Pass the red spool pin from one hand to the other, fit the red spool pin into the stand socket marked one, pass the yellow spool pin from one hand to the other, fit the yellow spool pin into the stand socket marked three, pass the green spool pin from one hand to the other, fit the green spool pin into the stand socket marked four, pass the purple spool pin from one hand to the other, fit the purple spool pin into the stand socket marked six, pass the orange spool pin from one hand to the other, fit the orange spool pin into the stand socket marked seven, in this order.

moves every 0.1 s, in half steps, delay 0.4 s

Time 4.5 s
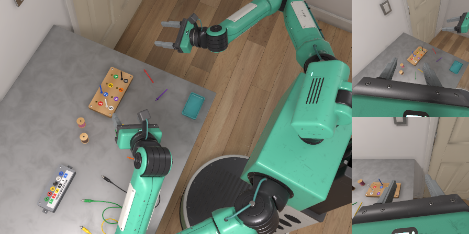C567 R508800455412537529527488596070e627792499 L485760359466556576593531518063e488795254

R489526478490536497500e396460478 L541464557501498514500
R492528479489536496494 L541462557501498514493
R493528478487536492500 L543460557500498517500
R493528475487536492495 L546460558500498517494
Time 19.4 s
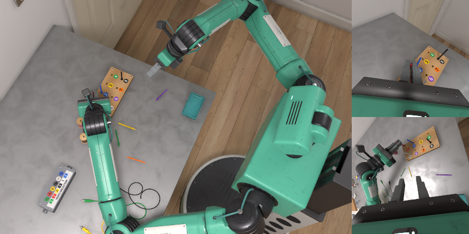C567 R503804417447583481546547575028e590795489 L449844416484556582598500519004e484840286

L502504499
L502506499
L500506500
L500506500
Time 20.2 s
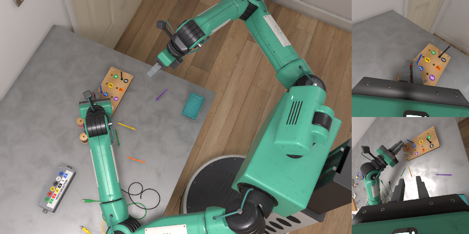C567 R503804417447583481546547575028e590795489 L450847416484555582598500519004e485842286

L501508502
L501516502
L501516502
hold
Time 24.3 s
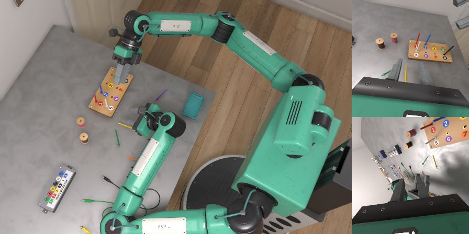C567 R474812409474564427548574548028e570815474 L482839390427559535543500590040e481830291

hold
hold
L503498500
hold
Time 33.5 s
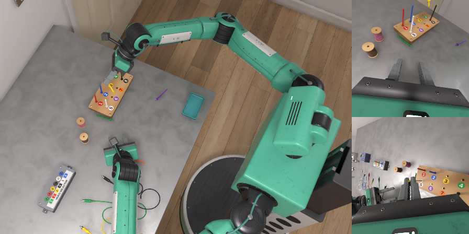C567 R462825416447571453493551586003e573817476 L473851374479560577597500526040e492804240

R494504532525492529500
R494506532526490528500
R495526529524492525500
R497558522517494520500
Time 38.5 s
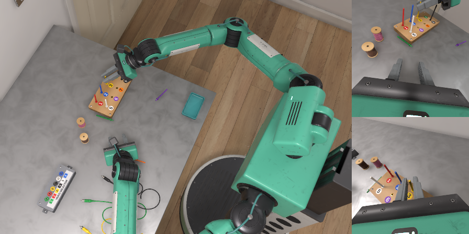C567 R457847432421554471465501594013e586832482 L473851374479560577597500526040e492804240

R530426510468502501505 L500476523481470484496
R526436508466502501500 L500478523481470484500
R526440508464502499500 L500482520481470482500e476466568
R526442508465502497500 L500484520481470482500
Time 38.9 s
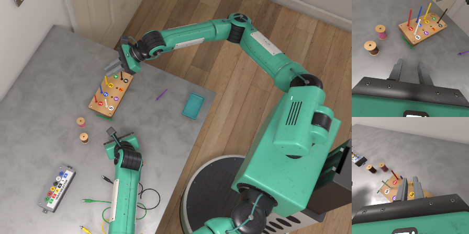C567 R462834433421552468466507594017e589828485 L472848378474570566590494542037e488802247

R529446508466502491504 L501488522481470484496
R529456508470502483500 L501494522481468484500
R529462508473504478500 L503500520480468483500
R526468508476504475500 L502502519481470482500
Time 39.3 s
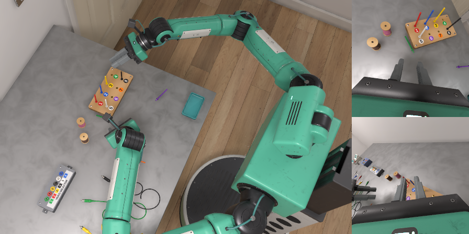C567 R466823435420544458468528591018e594828488 L471844382471580552580490560033e482796260

R526474508479502473503 L503506520481470482496
R525480506480502470500 L503508520482470483500
R525482506481502469500 L503512520481470484500
R525484506484500469500 L500520520481470484500
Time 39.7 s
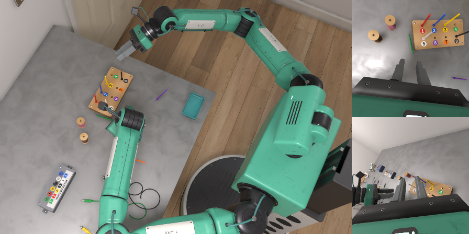C567 R473813437425543450476553581022e596826490 L471843387473591531561491579029e479791275

R522484506485500474500 L497530520484472485500
R520486503488500477500 L491540514490482490500
R513490500492502483503 L489540508495494496497
R508492497 L493524500
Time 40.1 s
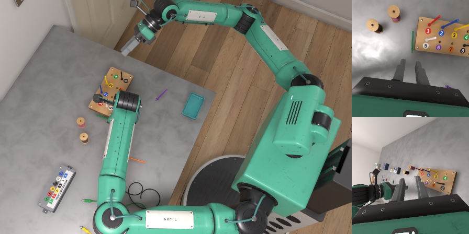C567 R478809439434551444490567573025e596821491 L471846392480597513541496591025e478789290

R503498498499500498500 L499508498
hold
R502498499
hold
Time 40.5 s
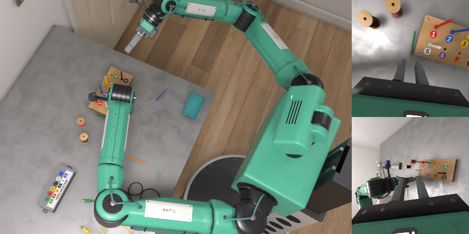C567 R481807440442556441501573568029e595817491 L470854395485599504531501595022e478792299

hold
hold
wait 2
R500500497 L499498496e500496497
R499500496
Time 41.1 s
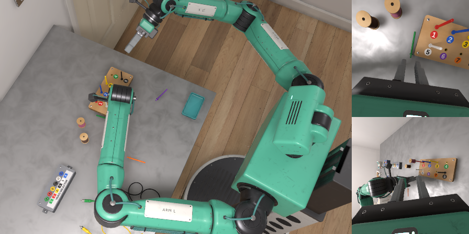C567 R481807440442555440501574568028e595817491 L469854395485599504531501595022e477792299

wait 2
L502500499500500500491
L503512500502498499500
L502526503
L500532503500498500500
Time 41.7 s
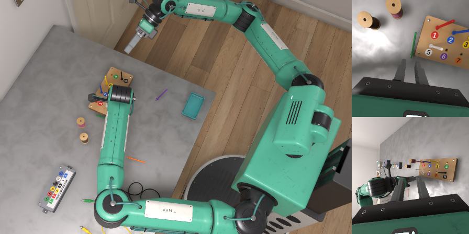C567 R480807440442555440501574568028e594817491 L469854394485599504531501595022e478791299

L498528501
L499522498
L499516498
L499508498
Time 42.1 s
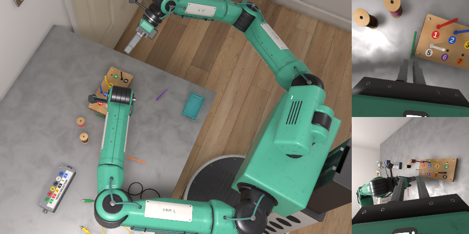C567 R481807440442555440501574568028e594817491 L469857395486599505531500595013e477793299

L500504500
hold
L502498499500500500487
hold
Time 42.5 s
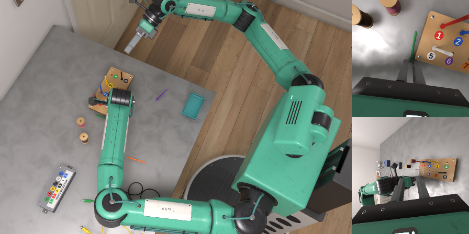C567 R480807440442555440501574568028e594817491 L469862395485599504530500595013e477796300

hold
hold
hold
hold
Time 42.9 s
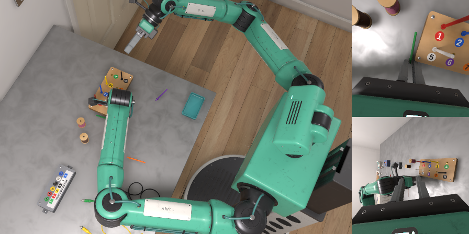C567 R480807440442555440501574568028e595817491 L468863395485599504530500595003e477796300

L505480496
R499500496 L508458494
L512428493501502502500
R500502493 L515412494504504502500
R497502492 L516414505511512504500
R496504491 L512434516517520510500
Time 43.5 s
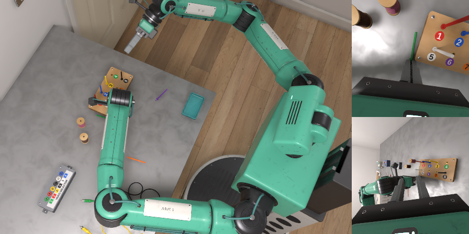C567 R480807440442555440501574568028e595817491 L469862395485599504530500595003e477796300

R494504492 L507456525520526513500e502486486
R494506492 L505474529521526512500
R493506490 L506480531522526513500
R492508489 L506482531524526512500
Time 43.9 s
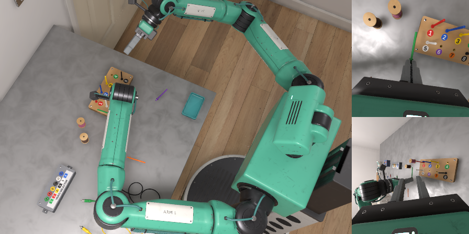C567 R480808439442555440501574568028e594817490 L471846395484598509534497594003e478789297

R493508488 L505482529524528512500
R493508488 L506482528521528512500
R492508486 L507482530522526513500
R492508489 L506482528522526513500
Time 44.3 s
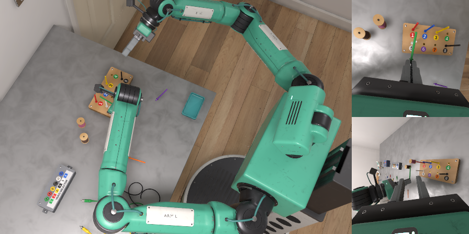C567 R478809437442555440501574567028e592818490 L472839401478594526551488585003e478787293

R493506490 L506482528524526512500
R494504489 L507480530523528510500
R496504491 L509480528521528512500
R497504492 L509480528522526513500
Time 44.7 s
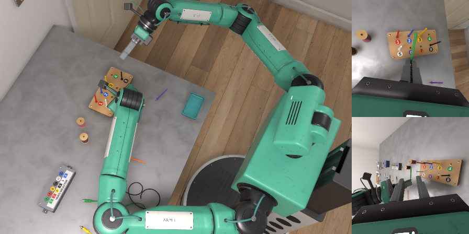C567 R476811435442555440501574568028e591819489 L473836407477586545568481571003e478790290

R496502495 L509482528524526512500
R498502494 L509480528521526512500e499518496
R498500494 L507482522517522510500e499514496
L508486517513516508500e499512496
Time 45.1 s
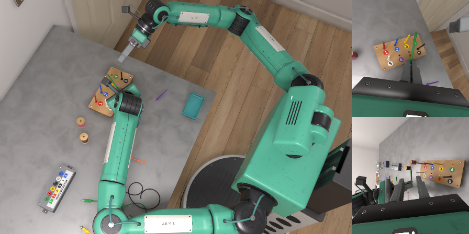C567 R474813433442555440501574568028e589819488 L474832414481576562582477552003e477794286

L504492509508508504500
R502500499
L502498499
hold
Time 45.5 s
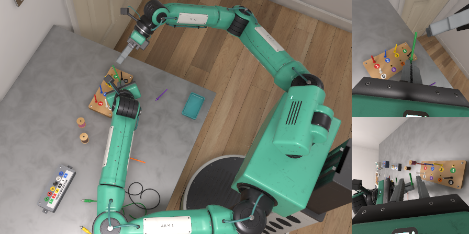C567 R473814432442555440501574568028e589820487 L475828419487564576592478534003e477798285

R502498496500500500490
R493506488500500497500
R484514479500498497486
R481518474
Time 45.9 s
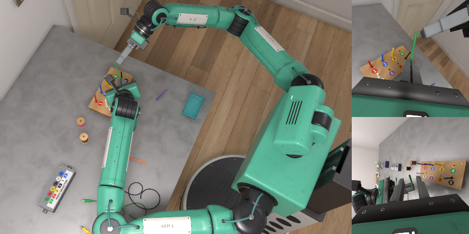C567 R473814432442555440501574568028e588820487 L476827421489561578593479530003e477799285

R483518478
R492510486
hold
hold
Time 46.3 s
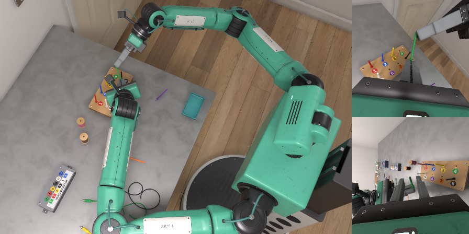C567 R472815430443556440502574568028e586820486 L476827421489561578593479530003e477799285

hold
hold
R502498499500500500485
hold
hold
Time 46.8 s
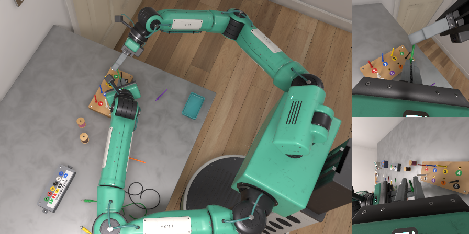C567 R469818427443556440501574568014e584821484 L476827421489561578593479530003e477799285

hold
hold
hold
hold
hold
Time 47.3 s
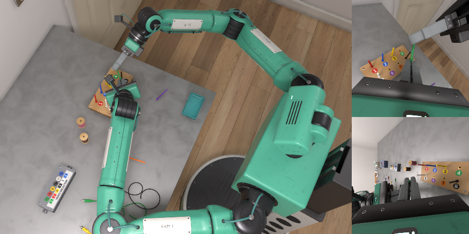C567 R469818427443556440501574568003e584821484 L476827420489561578593479530003e477799285

R503496500
hold
hold
L502500499500500500519
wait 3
L504486495
L502470486500502500500
R506494505501500502500 L510466483497510502503
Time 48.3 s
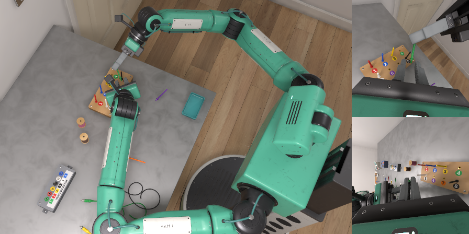C567 R469818427443556440502574568003e584821484 L476828421489561578593479530022e477799285

R514488515504498505500 L526478485491522504500
R514488522512496509500 L539494495485532506504
R505500524519492516500 L543506500482534506500
R494510519527488519500 L541514501484534505500
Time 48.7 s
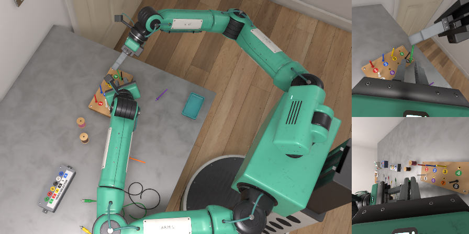C567 R469818427443556440501574568003e584821484 L476824419490562578593479529022e477798283

R489516516528486521500 L543518500485534506500
R487514512530486523500 L546520501489536506505
R488516514530488523500 L546522501495538506500
R486516515530488523500 L547526502501538504500
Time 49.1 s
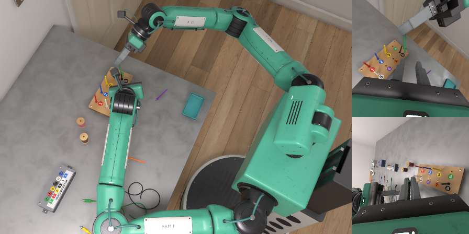C567 R471817432441557443492566575003e587820486 L483824418504569572598485510027e477795285

R486516515530486523500 L545530503505538504500e499530516
R485516514530486523500e499506498 L545534503508538501504e501540512
R487516512530488523500e503504500 L544534505514536499500
R488516514530488523500 L544534505519534498500
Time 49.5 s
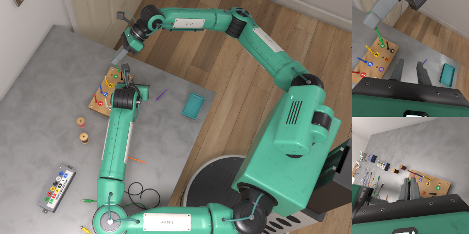C567 R467821435437559450476546585003e587821486 L492828418518574564598489484032e477798290

R488522514530486523500 L542534503519532498500
R490540513526488521500 L541538504520532497504
R492570509519492516500 L542548509520532497500
R496582505512496509500 L537554509516524498500
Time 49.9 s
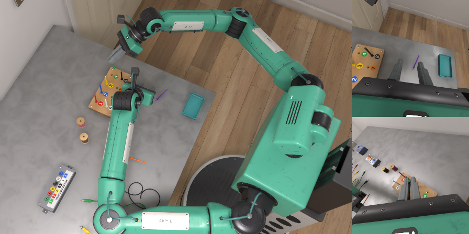C567 R464824439431558456461522589003e587821486 L501836420535569563591493458036e477806292

R498570501504498505500 L526550511507512500500
R502544499 L515536506503504500500
R503520498 L507518502
hold
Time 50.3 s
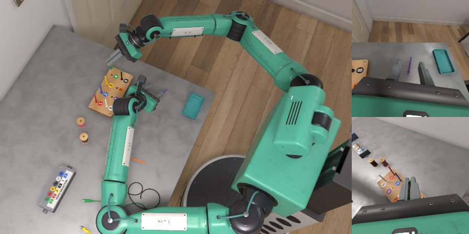C567 R462833441428556460453503588003e589826486 L508844421548561563580498440040e478820294

R503498498502500499500
hold
hold
R500500497 L505512504500500500488
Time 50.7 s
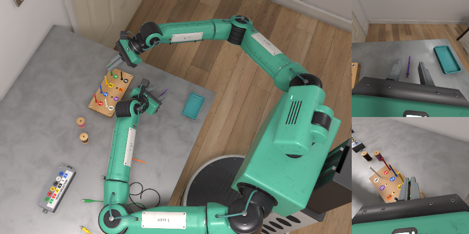C567 R461844441427555460452500588003e591832485 L512852423552558562577500436040e480826295

R498502497 L508526507500500500481
R499504498 L509532508
R502504499 L508530507
R502504499 L507528502
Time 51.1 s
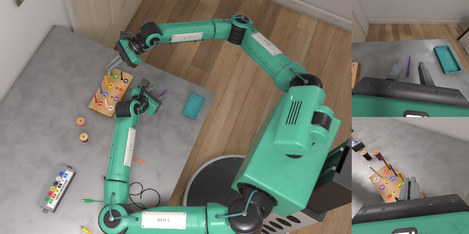C567 R462844441427556460452500588003e591832485 L512852423552558562577500436040e480826295

R502504499 L504522499500500500492
R502506499 L502512499
R502508499
hold
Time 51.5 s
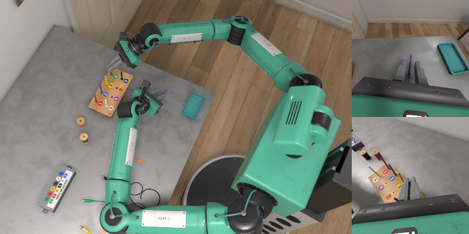C567 R461845441427556460452500588003e590832485 L513859424552558562577500436021e480829297

hold
L502498499500500500487
hold
hold
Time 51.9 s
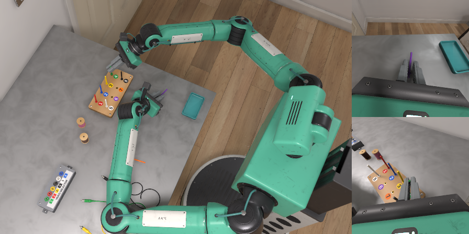C567 R461846441427555460452500588004e591833485 L514861424552558562577500436013e481831297

hold
hold
hold
R500510497
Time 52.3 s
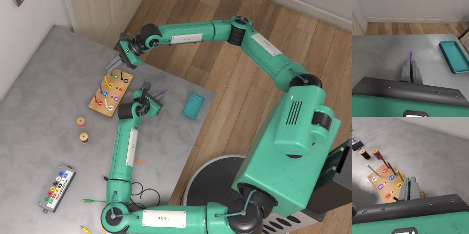C567 R461846441427555460452500588003e591833485 L514861424552558562577500436004e481831297

R500518497
R500518497 L499498498
hold
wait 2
R502498499500500500500
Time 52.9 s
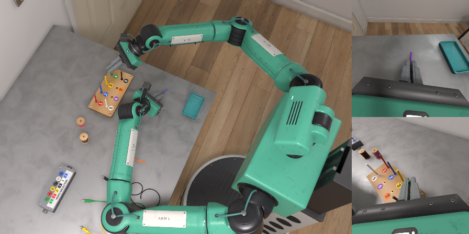C567 R461848441427555460452500588004e591833485 L514861424552558562577500436004e481831297

hold
hold
hold
hold
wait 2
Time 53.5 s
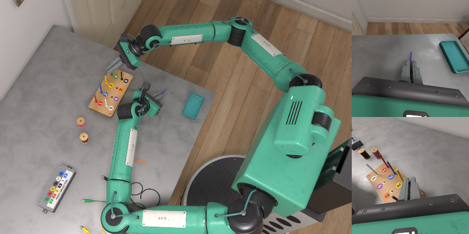C567 R461848441427555460452500588003e591834485 L513861424552558562577500436004e481831297

hold
R502498499500500500510
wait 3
R503492498 L502494499
R508480501502500499500 L503476498
